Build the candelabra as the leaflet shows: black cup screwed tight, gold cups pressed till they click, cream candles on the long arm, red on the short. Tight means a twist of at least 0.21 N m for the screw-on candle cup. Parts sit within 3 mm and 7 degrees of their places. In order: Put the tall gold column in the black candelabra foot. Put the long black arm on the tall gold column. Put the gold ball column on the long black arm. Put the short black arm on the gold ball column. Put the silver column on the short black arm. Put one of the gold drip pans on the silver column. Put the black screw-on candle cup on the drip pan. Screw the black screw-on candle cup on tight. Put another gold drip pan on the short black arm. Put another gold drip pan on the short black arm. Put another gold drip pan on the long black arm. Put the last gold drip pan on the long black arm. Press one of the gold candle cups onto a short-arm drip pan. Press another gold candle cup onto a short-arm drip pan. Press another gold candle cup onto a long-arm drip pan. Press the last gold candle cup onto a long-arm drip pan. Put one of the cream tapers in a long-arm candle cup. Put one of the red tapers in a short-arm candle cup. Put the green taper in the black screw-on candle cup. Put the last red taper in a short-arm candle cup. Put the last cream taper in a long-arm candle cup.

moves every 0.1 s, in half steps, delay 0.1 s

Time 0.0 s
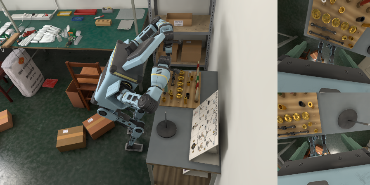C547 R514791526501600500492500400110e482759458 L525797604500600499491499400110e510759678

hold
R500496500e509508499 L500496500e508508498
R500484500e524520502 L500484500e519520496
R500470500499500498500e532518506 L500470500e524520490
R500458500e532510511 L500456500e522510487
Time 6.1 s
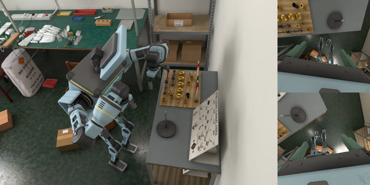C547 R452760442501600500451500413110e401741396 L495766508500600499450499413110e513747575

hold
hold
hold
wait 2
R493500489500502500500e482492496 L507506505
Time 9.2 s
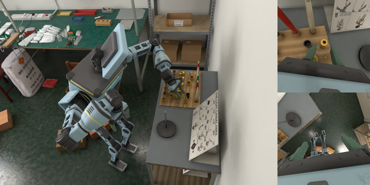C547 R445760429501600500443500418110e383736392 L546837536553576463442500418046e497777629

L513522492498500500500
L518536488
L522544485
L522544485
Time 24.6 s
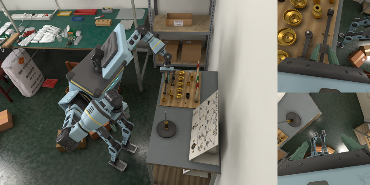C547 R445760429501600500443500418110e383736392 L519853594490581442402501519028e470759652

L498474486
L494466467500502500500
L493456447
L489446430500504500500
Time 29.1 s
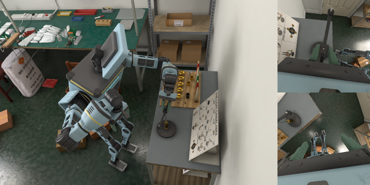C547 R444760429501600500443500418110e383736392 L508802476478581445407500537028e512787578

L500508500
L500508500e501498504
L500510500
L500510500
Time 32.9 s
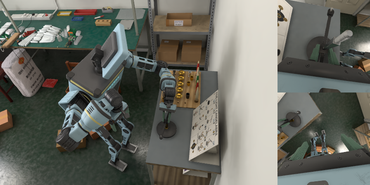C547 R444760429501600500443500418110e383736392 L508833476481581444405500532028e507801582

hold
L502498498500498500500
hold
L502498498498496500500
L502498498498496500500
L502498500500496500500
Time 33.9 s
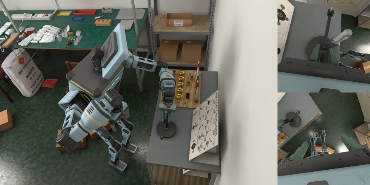C547 R444760429501600500443500418110e383736392 L508833476483581443404501530028e507801583

hold
hold
hold
L500500500500506500500
L500500500500510500500
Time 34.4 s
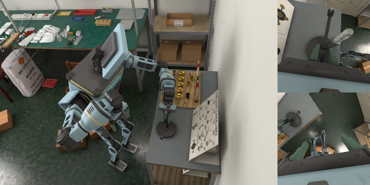C547 R444760429501600500443500418110e383736392 L508834476483581443405501530028e507801583

L500500500500510500500
L500502500500510500500
hold
L500502500500502500517
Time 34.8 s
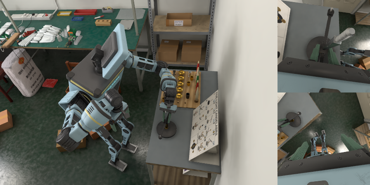C547 R444760429501600500443500418110e383736392 L508834476478581445407501537028e507801582

hold
hold
hold
hold
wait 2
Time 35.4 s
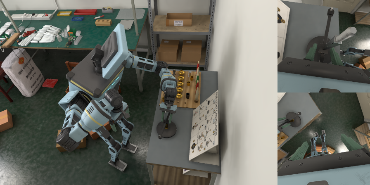C547 R444760429501600500443500418110e383736392 L508834476478581445407501538045e507801582

hold
hold
L498500500
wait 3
L505492509
L509484521
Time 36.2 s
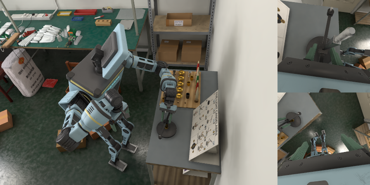C547 R444760429501600500443500418110e383736392 L508834476478581445407501538045e507801582

L515472536500498500500
L521464551500494500500
L527460570498490500500
L529462585498486502510
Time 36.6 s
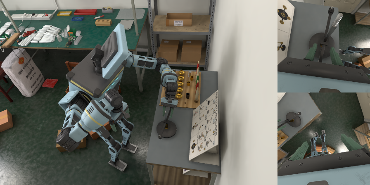C547 R444760429501600500443500418110e383736392 L512827485480581444406501535045e508798588

L527474597498484502500
L524486602498482500500
L520502604498480500500
L516514603496480501500
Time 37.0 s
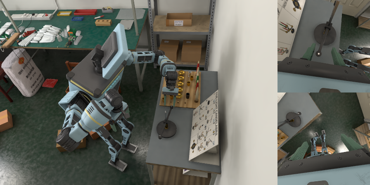C547 R445760429501600500443500418110e383736392 L517823506488579440403501522055e504793609

L510524602496480501500
L508528602498478502500
L508530602498478500500
L510530602498480500500
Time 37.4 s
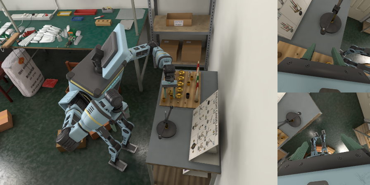C547 R444760429501600500443500418110e383736392 L520828528497578437400501506055e493786631

L508532602498480502500
L508534602498482502500
L507536598498484500500
L509536594498484500500
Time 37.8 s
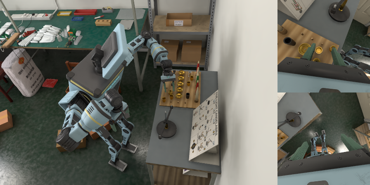C547 R444760429501600500443500418110e383736392 L522835550506576436400501492055e480771646

L507532580498488500500
L506528559498492500500
L504524531
L501518510500498500500
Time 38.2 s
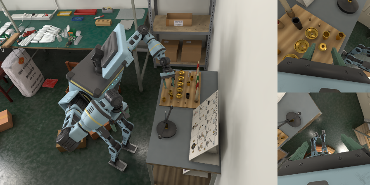C547 R444760429501600500443500418110e383736392 L523841565511575435401501484055e474760650

L500510500
hold
hold
hold
L501508496
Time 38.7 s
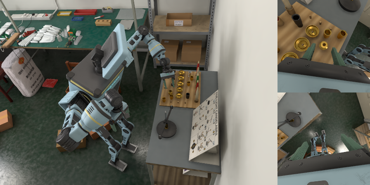C547 R444760429501600500443500418110e383736392 L524844566512575435402501483055e474760650

L499516490500500502500
L500528484
L503536480502500500500
L505534480
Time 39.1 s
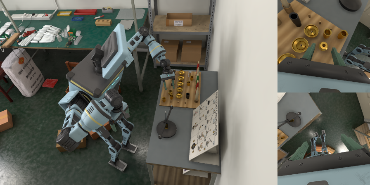C547 R444760429501600500443500418110e383736392 L524846565511575435402500483055e476764649

L502528482
L502522488
L501516492500498500500
L501508496
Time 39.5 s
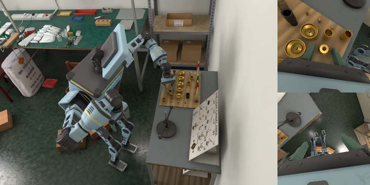C547 R444760429501600500443500418110e383736392 L524853560511576436402500483055e478771648

hold
hold
L500500500500500500472
hold
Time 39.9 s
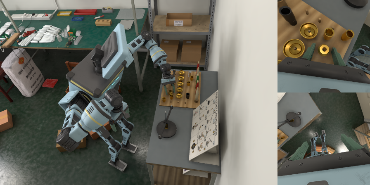C547 R444760429501600500443500418110e383736392 L524854560512576436402500482055e479772647

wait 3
L500500500500500500491
hold
hold
L500488500
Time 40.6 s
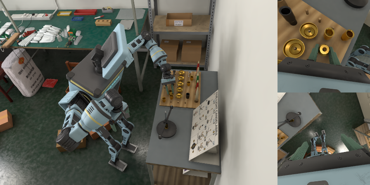C547 R444760429501600500443500418110e383736392 L524854560512576436402500482033e479772647

L500472500
L500452498500502500500
L499438494500504500500
L497424479500508500500
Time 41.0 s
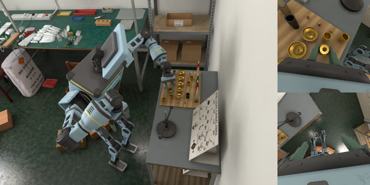C547 R444760429501600500443500418110e383736392 L524847559511576436401500483033e478768648

L493414463500510500500
L490416444500512500500
L487426430500514500500
L487438417500516502500
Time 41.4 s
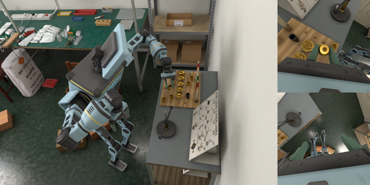C547 R444760429501600500443500418110e383736392 L523831552507576436401500489033e478766648

L486446409500516502500e550562456
L483450405498516500500e559556441
L483452403498518500500e562552430
L481456405500518500500
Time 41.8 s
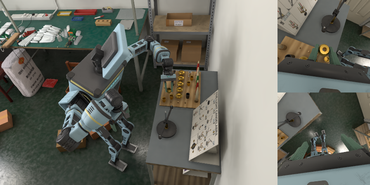C547 R445760429501600500443500418110e383736392 L519818531497576435400500503033e488778639

L483456405500518500500
L483456405498516500500
L481456405498516500500
L481458405500516500500
